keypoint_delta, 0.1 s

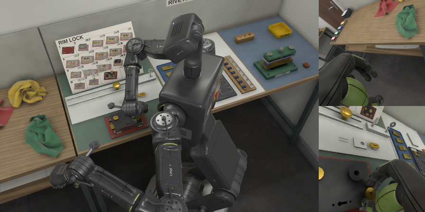R -139 1295 1028, 0 100 1, 22 -1 98, 23, tips 16 26 124, 23 66 125, 6 63 125, -10 40 66, -21 39 59. L -343 1068 556, 0 100 1, 92 0 -39, 36, tips 15 -21 125, 24 -72 126, 6 -72 126, -10 -40 66, -22 -39 60. Base. Camera 2169, -2 76 65, 100 2 0

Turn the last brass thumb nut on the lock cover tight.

R500501500494500508506500494t499499500i500496500m500501500r500500499l500500500 L500500500504500498495500501i500500500m500500500r500500500l500500500 B500500500
